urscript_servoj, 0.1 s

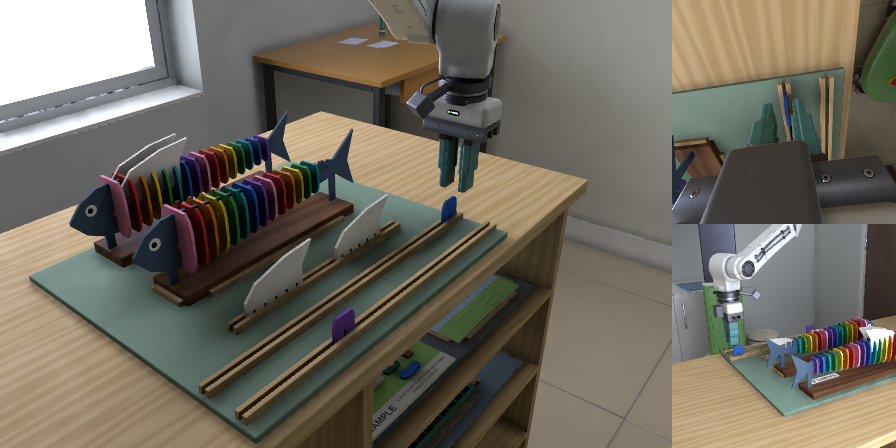R joints -62 75 122 101 -66 -63 18, 689 65 877, 0 0 -100, -92 -40 0, 20. Torso joints 582. Camera 25 604 1259, 78 -40 -48, -47 -88 -2
servoj([-1.0899, 1.3007, 2.1344, 1.7559, -1.1523, -1.0971, 0.3084])
rq_move(201)
set_torso([0.582])

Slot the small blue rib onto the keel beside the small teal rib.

servoj([-1.0877, 1.3039, 2.1387, 1.7608, -1.1521, -1.0940, 0.3317])
